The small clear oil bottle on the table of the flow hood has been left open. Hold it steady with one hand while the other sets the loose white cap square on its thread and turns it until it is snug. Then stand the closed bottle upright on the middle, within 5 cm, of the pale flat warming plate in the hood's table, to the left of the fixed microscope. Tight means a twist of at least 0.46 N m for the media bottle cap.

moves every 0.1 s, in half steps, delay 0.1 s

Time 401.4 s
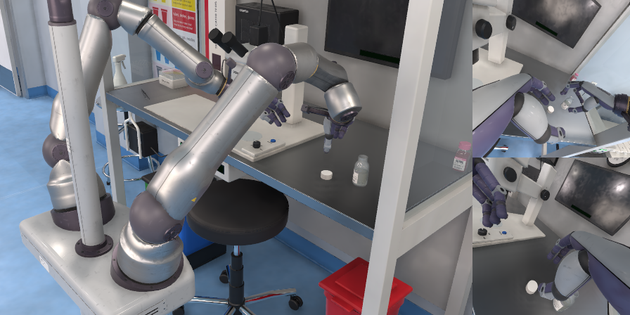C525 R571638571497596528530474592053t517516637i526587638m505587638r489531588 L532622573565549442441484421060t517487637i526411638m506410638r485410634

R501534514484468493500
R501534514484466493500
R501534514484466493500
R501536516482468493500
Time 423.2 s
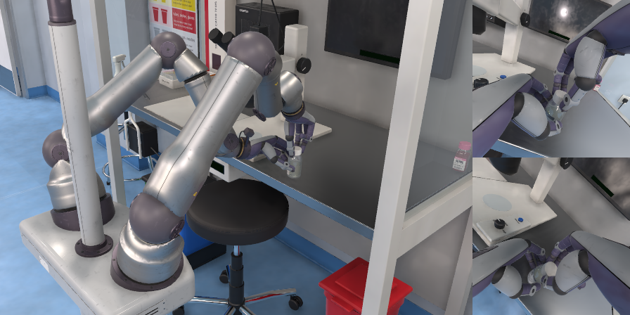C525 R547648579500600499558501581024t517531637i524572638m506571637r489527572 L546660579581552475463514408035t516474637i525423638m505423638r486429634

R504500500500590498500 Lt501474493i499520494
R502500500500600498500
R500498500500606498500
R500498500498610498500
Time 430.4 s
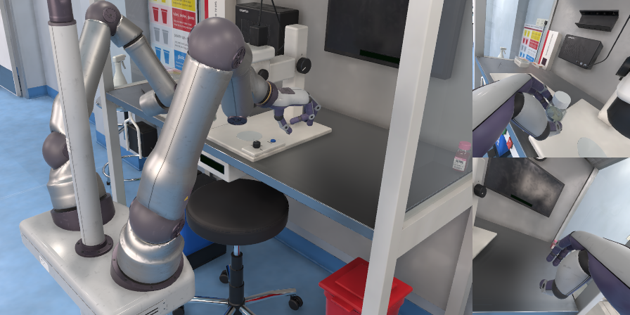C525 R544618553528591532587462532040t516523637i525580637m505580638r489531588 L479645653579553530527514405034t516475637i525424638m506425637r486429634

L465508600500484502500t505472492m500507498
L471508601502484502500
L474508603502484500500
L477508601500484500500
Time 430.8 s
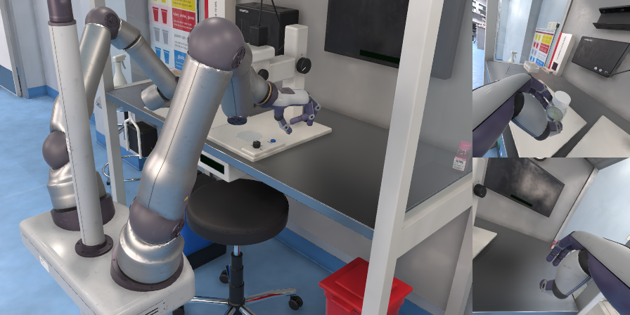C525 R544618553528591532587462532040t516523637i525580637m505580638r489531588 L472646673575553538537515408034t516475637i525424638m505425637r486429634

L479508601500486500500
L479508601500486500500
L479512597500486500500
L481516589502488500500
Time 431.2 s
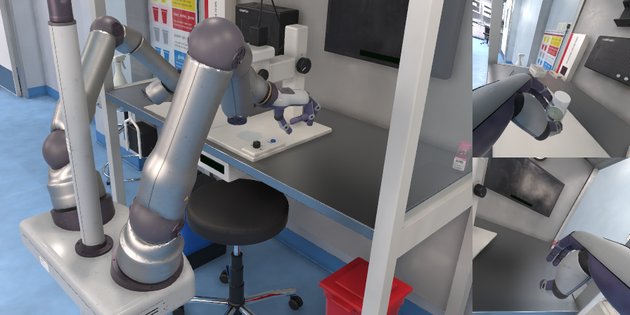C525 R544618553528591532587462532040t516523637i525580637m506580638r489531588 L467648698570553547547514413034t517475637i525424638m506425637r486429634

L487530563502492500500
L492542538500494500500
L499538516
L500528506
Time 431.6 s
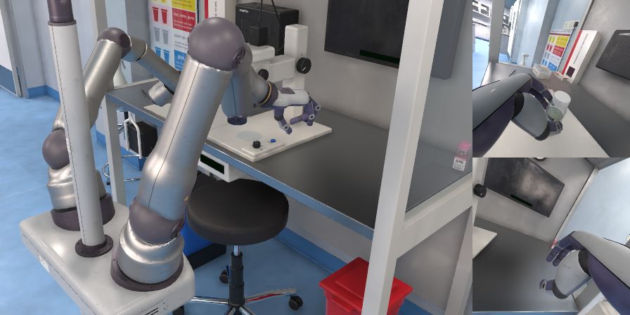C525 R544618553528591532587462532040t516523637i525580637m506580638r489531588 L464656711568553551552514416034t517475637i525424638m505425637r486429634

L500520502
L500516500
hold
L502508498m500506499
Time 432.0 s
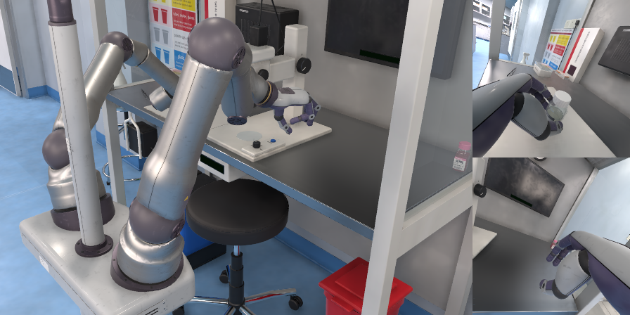C525 R544618553528591532587462532040t516523637i525580637m506580638r489531588 L464659711568553551552515416034t518475637i525424638m506426637r486429634

hold
hold
Lt500479495i499515496m500504499
Lt500493499i500505499m500501500
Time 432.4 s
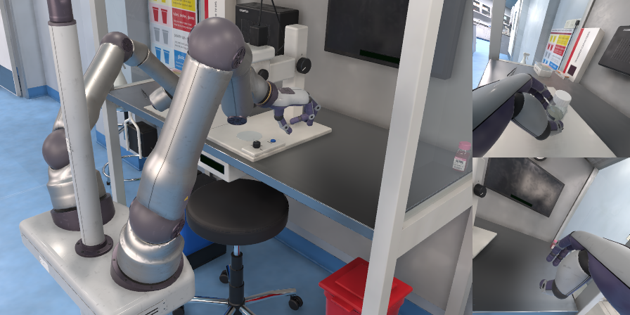C525 R544618553528591532587462532040t516523637i525580637m505580638r489531588 L464659711568553551552515416034t519475637i525424638m506426637r486429634

L502504498t500501500i500499500m500499500r500499500
Lt500501500i500499500m500499500r500498500
Lt500502500i500499500m500498500r500497500
Lt500502500i500499500m500498500r500497500
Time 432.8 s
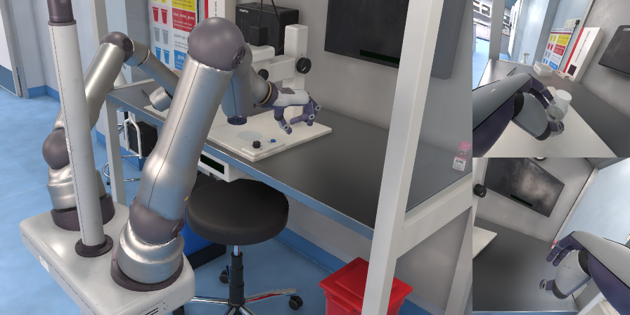C525 R544618553528591532587462532040t516523637i525580637m506580638r489531588 L464659711568553551552515416038t519477637i525421638m506424638r486428634

Lt499506500i500495500m500494500r499493500
Lt498510500i501488500m500489500r499489500
Lt498513500i501485500m500485500r498482500
Lt499512500i501487500m500485500
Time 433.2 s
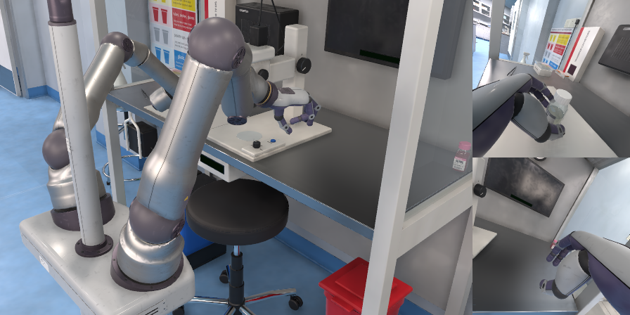C525 R544618553528591532587462532040t516523637i525580637m506580638r489531588 L464660711568553551552515416054t518485637i526412638m506415638r485418634

Li501493500r499488500
Lt499504500
hold
hold
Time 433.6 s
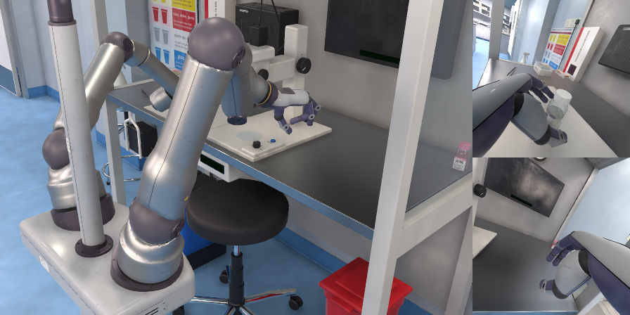C525 R544618553528591532587462532040t516523637i525580637m505580638r489531588 L464660711568553551552515416075t517495637i527403638m506403638r484403634

L500498500
hold
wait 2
L500498500
L496496498
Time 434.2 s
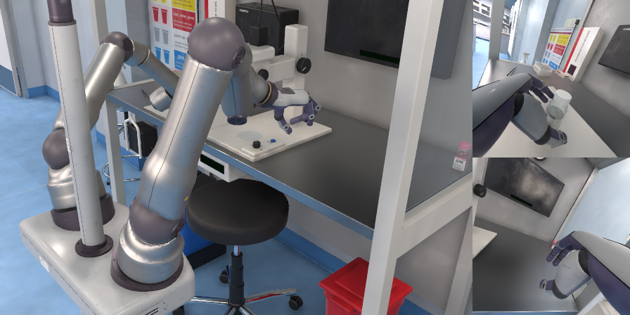C525 R544618553528591532587462532040t516523637i525580637m505580638r489531588 L464659711568553551552515416076t516495637i527403638m505403638r484403634

L490492493
L488492491
L487490489
L477482483
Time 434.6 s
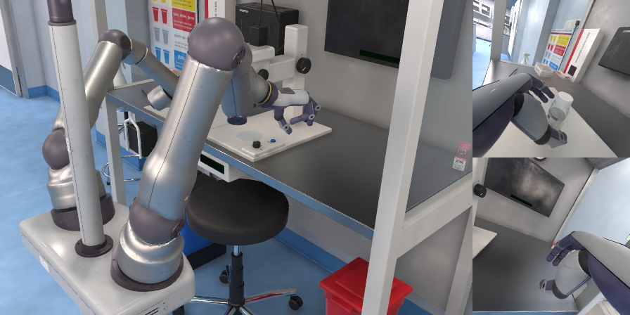C525 R544618553528591532587462532040t516523637i525580637m505580638r489531588 L462658710568553551552515416076t516495637i527403638m506403638r484403634

L467474474
L458464468
L452456463
R500500500 L448444463
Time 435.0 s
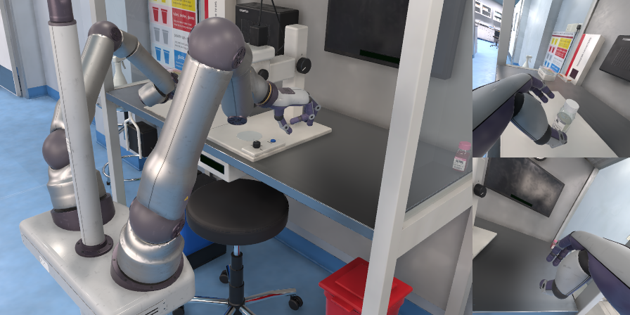C525 R544618553528591532587462532040t516523637i525580637m505580638r489531588 L454651704568553551552515416076t516495637i527403638m505403638r484403634

L454442463
L456438466
L460444468
L469458476
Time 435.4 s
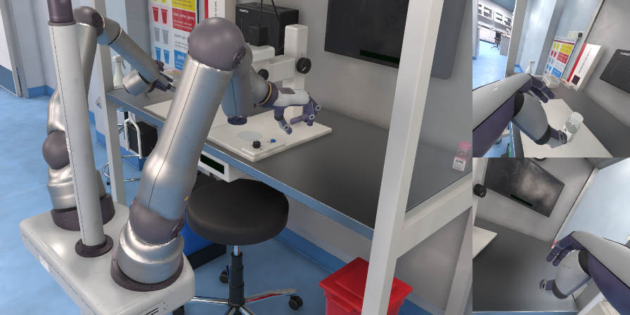C525 R544618553528591532587462532040t516523637i525580637m506580638r489531588 L445640697568553551552515416076t516495637i527403638m506403638r484403634

L481470485
L490486493
hold
hold
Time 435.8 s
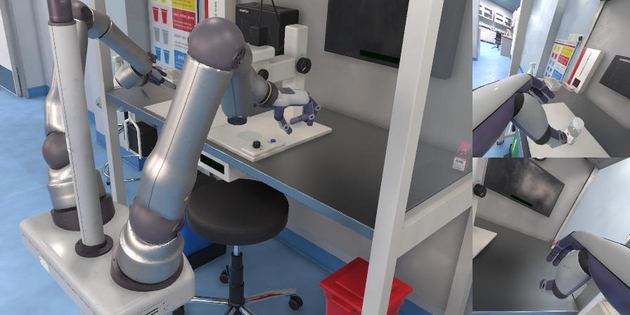C525 R544618553528591532587462532040t516523637i525580637m506580638r489531588 L440633693568553551552515416076t516495637i527403638m506403638r484403634

hold
hold
hold
hold
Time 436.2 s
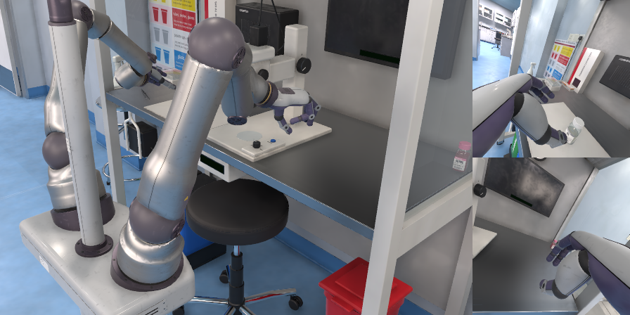C525 R544618553528591532587462532040t516523637i525580637m506580638r489531588 L440633693568553551552515416076t516495637i527403638m505403638r484403634

hold
hold
hold
hold
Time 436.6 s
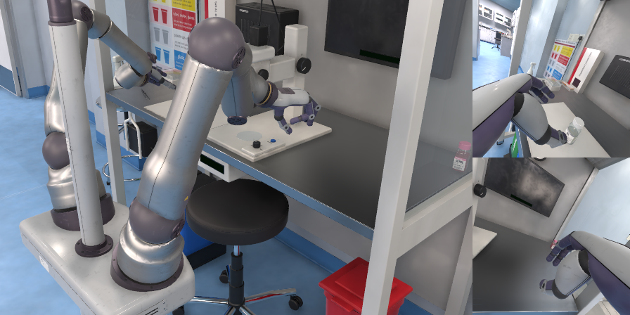C525 R544618553528591532587462532040t516523637i525580637m505580638r489531588 L440633693568553551552515416076t516495637i527403638m506403638r484403634

done
